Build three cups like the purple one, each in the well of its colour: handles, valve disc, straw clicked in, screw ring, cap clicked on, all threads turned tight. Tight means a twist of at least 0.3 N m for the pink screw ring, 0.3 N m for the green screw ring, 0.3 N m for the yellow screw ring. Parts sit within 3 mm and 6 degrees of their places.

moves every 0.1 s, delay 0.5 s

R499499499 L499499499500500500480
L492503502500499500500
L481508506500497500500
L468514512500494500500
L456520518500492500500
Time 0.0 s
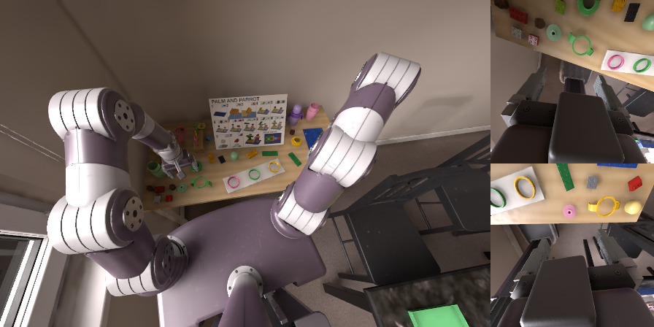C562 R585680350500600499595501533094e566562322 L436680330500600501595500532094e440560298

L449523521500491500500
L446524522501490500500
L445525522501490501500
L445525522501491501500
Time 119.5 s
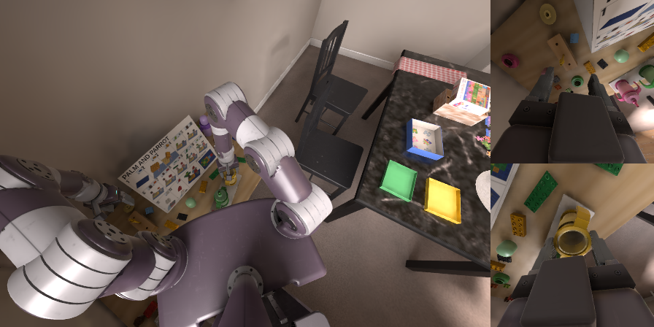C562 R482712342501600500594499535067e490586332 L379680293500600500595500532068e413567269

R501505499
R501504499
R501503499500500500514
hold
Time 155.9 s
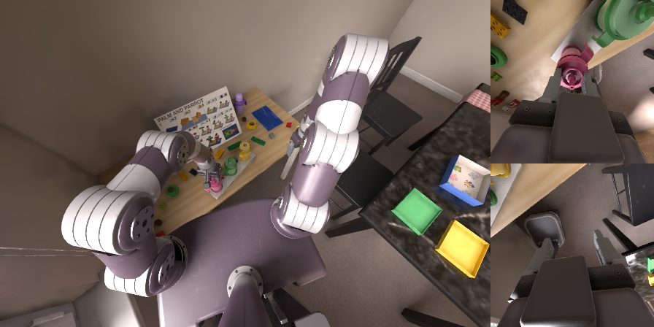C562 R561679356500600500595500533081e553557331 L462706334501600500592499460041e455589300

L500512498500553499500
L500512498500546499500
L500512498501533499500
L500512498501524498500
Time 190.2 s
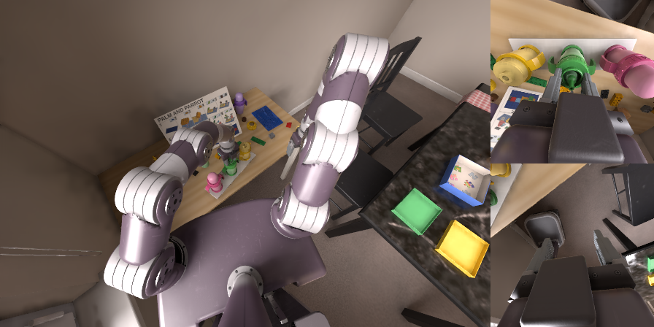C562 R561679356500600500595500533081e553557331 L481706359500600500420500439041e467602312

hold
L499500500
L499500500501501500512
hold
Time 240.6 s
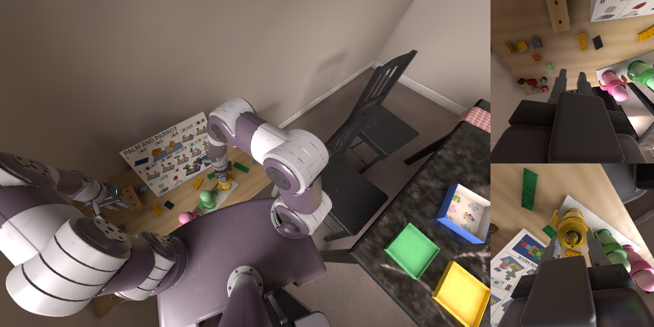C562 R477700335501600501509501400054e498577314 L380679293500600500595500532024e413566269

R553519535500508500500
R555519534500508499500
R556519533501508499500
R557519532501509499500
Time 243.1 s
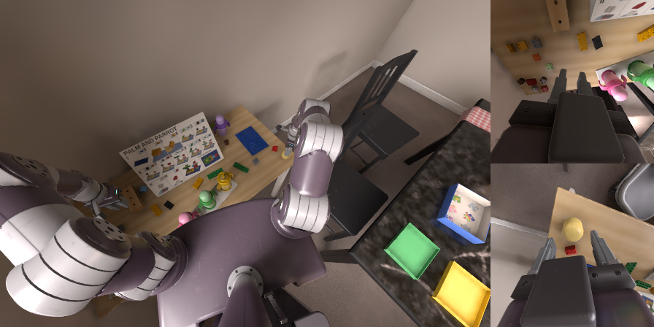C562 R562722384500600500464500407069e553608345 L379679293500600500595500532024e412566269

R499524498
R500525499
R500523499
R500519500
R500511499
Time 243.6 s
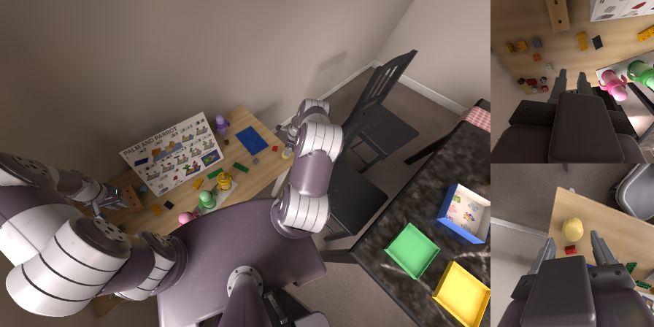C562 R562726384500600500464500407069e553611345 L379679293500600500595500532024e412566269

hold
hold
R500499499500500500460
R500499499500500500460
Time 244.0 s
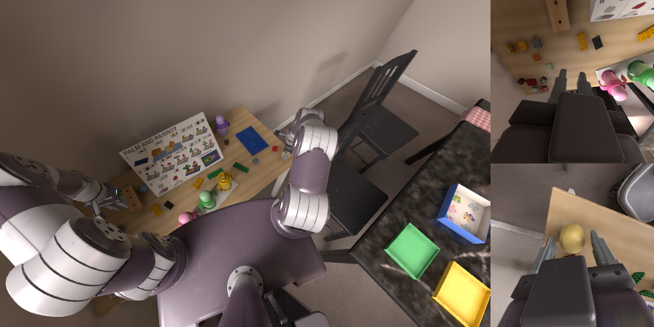C562 R562735384500600500464500407069e553621345 L379679293500600500595500532024e412566269

R500499499500500500460
R500499499500500500490
R500499499500500500490
R500499499500500500490
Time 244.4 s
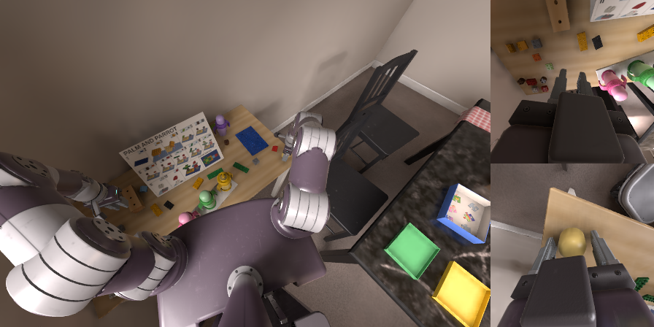C562 R562737384500600500464500407051e553622345 L379679293500600500595500532024e412566269

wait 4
R500485500
R499471499
R496463498
R489464494
R473468487
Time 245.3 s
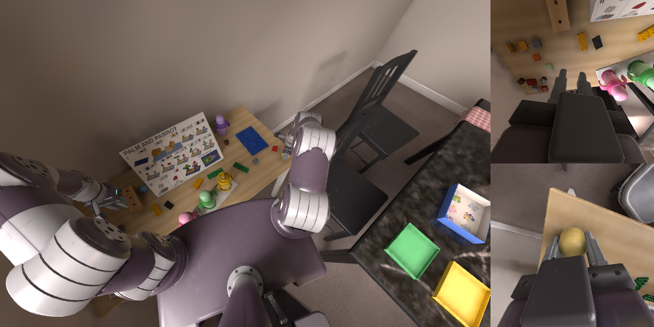C562 R562737383500600500464500407048e553622345 L379679293500600500595500532024e412566269

R458473480
R448476474
R444478471
R444478469
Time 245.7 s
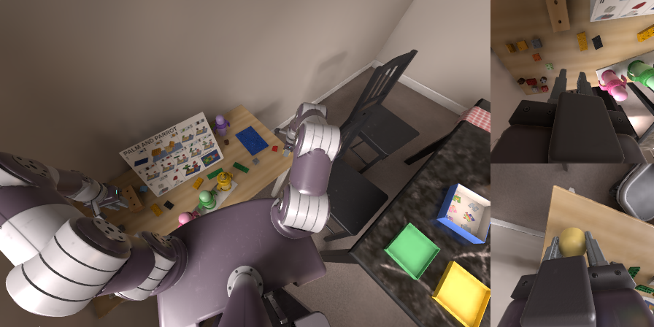C562 R559722383500600501464501407048e552608345 L379679293500600500595500532024e412566269

R445478468
R446479466
R447479464e465478477
R448479462e467480472
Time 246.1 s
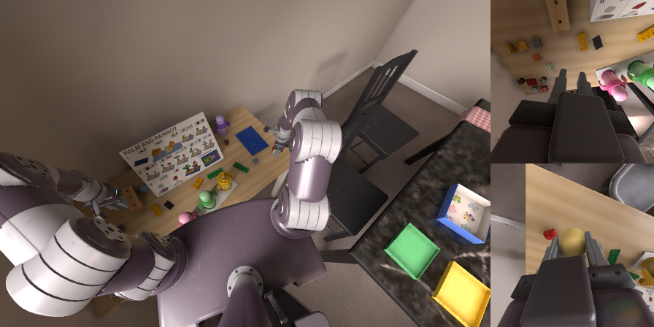C562 R540714373501600501464501407048e539594341 L379679293500600500595500532024e412566269

R449479461e468479472 Le500501500
R451479460
R452479459
R455480459
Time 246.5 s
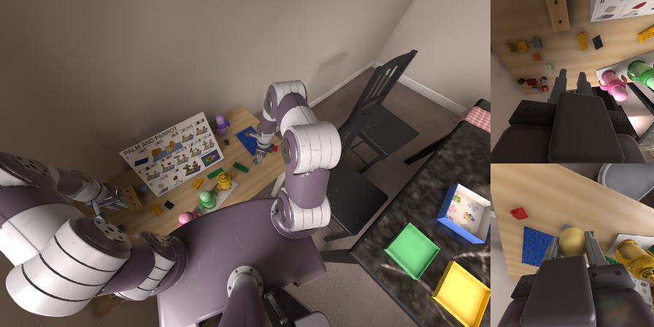C562 R515703358501600501464501407048e523583332 L379679293500600500595500532024e413566269

R460483462
R471495472
R483506483
R493507492
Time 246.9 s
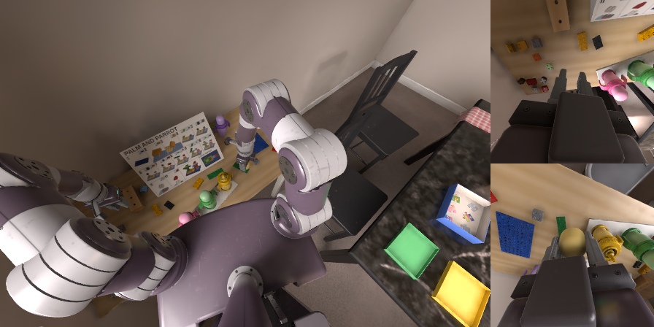C562 R494695341501600501464501407048e510574320 L380680293500600500595500532024e413566269

R498502497
R500499499500500501500
R501499499
hold
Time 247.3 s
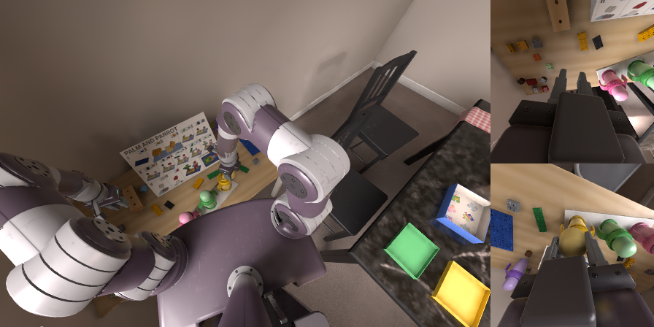C562 R484694331501600500464501407048e502572312 L380680293500600500595500532024e413566270

hold
hold
hold
R502499500
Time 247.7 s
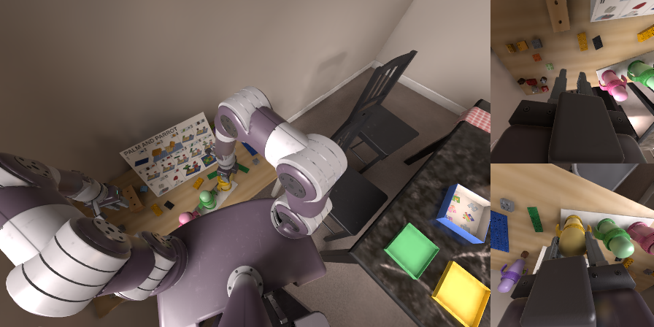C562 R483694331500600500464500407048e502572312 L379680293500600500595500532024e413566270

hold
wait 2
R491500504499500500500
R481502508498500498500
R480508509494500494500
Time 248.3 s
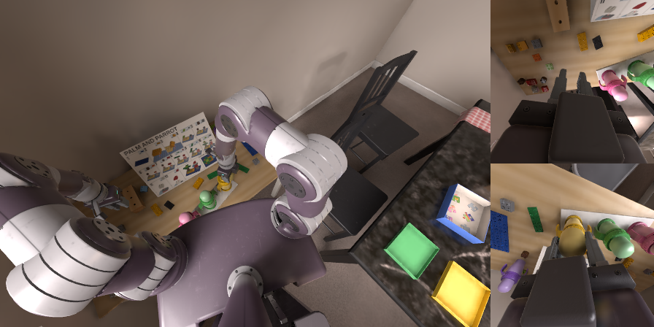C562 R483694331500600500464500407048e502572312 L379680293500600500595500532024e413566270

R485513508490500491500
R491517506490500490500
R496517504492500492500
R499510501495500496500
hold
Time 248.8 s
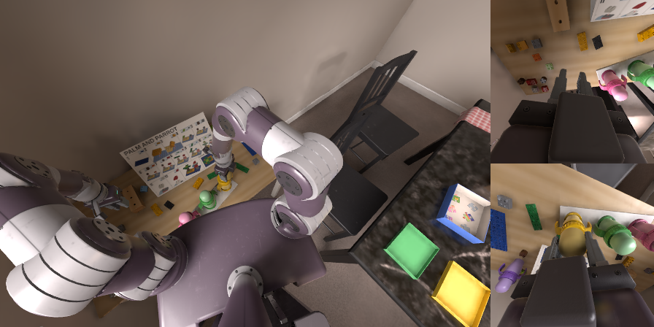C562 R478695334503600498464499407048e497576315 L379680293500600500595500532024e413566270

hold
hold
hold
R501502500500500499500
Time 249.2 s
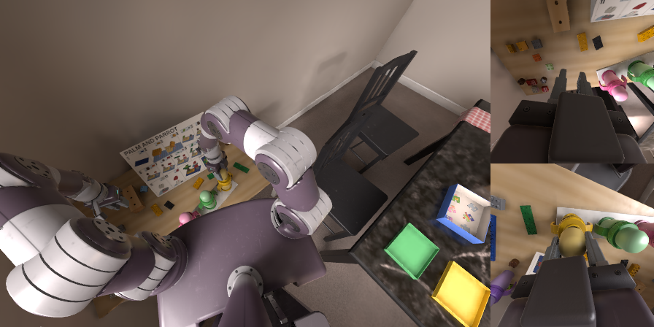C562 R474703336516597483463490408048e491587320 L380680293500600500595500532024e413566269

R502504499
R503503498499500499500
R504501496
R504499496
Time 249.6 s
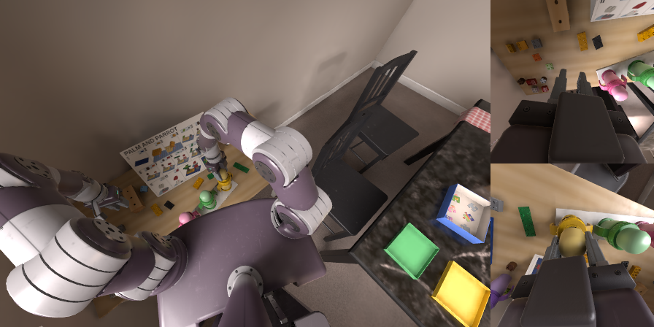C562 R474703336516597483463490408048e491587320 L380680293500600500595500532024e413566269

R504499497501500501500
R503500497504500504500
R503501498508500508500
R502501499509500509500
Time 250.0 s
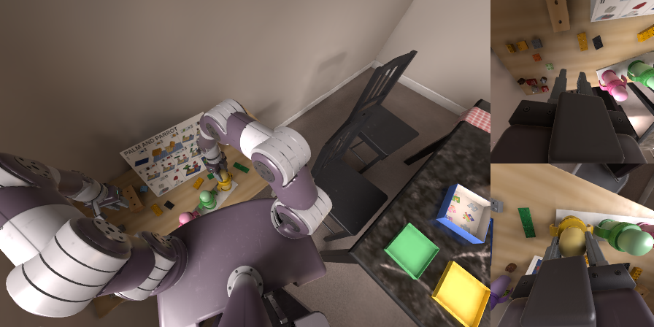C562 R475704335518597482463490408048e491588321 L380680293500600500595500532024e413566269

R502502499508500509500
R501502500507500507500
R500501501506500505500
R500500500503500503500
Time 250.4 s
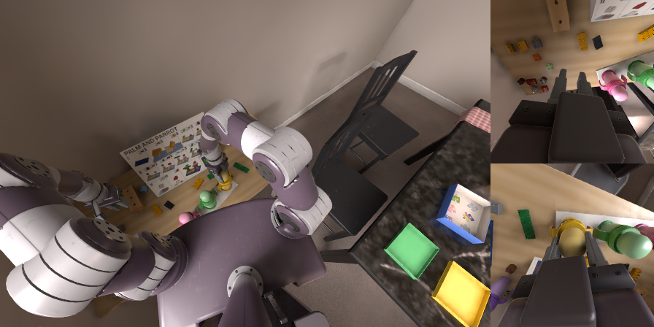C562 R476704334512599488463493407048e492586319 L380680293500600500595500532024e413566269

hold
hold
hold
hold
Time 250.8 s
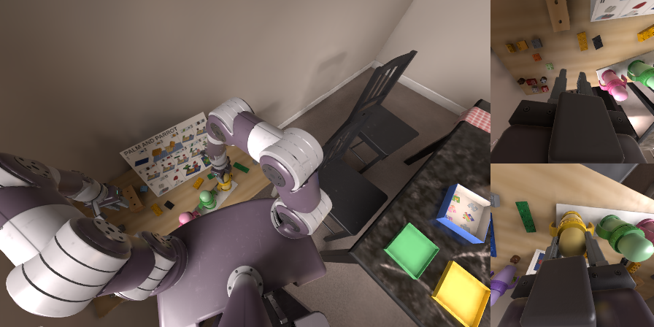C562 R476705334502600498464499407048e495583316 L379680293500600500595500532024e413566270

R501503500
R501505500
R501506499
R501508499
R502510499
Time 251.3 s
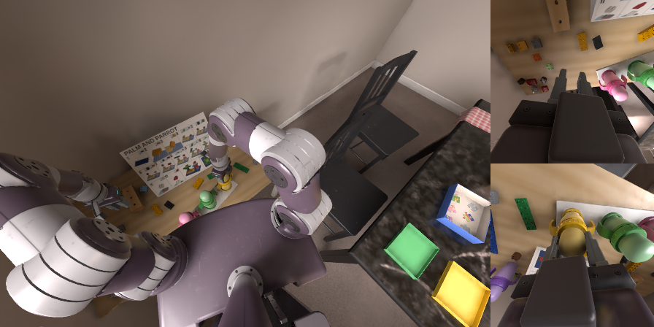C562 R476705334500600499464500407048e495583316 L380680293500600500595500532024e413566269

R502513499
hold
hold
hold
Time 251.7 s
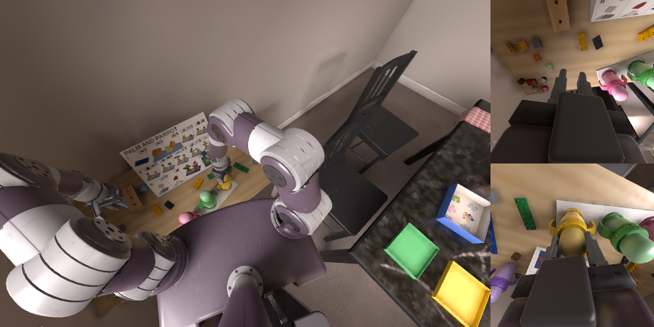C562 R475706335500600500464500407048e494584317 L379680294500600500595500532024e413566270

R502506499500500500500
R501500499500500500514
R501499500
hold
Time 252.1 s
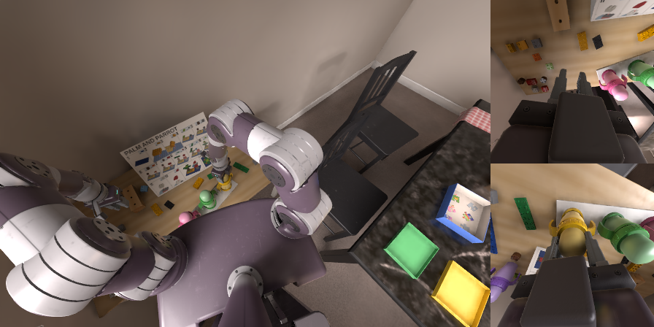C562 R475707336500600500464500407048e494585318 L379680294500600500595500532024e412566271

R501498499
hold
hold
hold
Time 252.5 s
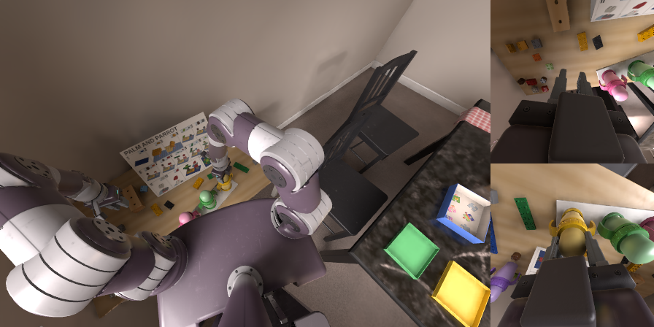C562 R475707335500600500464500407062e495584316 L380680293500600500595500532024e413566269

R501487500
R502475499
R504469499500501500500
R507468500500502500500
